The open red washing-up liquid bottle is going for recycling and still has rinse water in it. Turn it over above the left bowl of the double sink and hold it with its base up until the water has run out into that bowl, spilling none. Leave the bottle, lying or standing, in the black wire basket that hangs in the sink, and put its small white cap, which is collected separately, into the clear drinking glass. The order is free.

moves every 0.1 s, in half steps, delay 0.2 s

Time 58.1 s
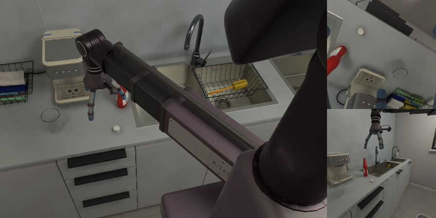C549 R452694427500600500403500476142t500418647i571541647m429541647e470632409

hold
R500502500
R500508500e500508500
R500518500e500518500
R500528500e500528500
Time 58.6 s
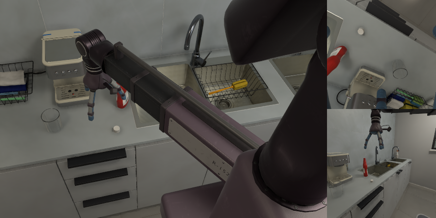C549 R452694427500600500403500476142t500418647i571541647m429541647e470632409

R500538500e500538500
R500546500e500544500
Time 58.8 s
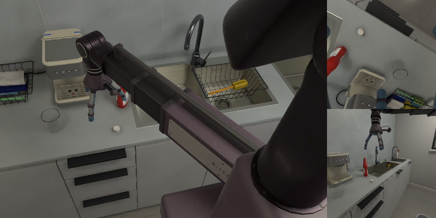C549 R452696427500600500403500476142t500418647i571541647m429541647e470633409

R500556500e500550500
R500564500e500552500
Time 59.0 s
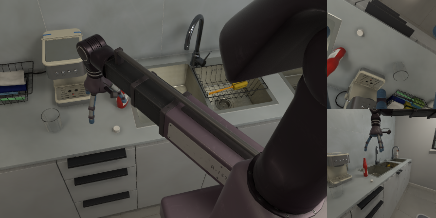C549 R452699427500600500403500476142t500418647i571541647m429541647e470637409

R500566500e500552500
R500566500e500552500
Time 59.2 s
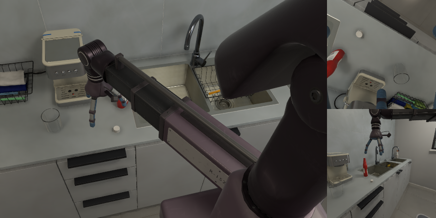C549 R452704427500600500403500476142t500418647i571541647m429541647e470641409

R500564500e500552500
R500566500e500552500
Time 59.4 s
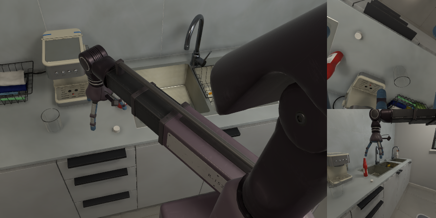C549 R452709427500600500403500476142t500418647i571541647m429541647e470646409

R500566500e500552500
R500566500e500552500
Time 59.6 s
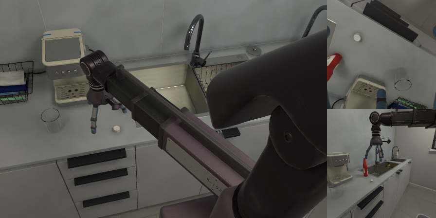C549 R452715427500600500403500476142t500418647i571541647m429541647e470654409

R500566500e500552500
R500566500e500552500
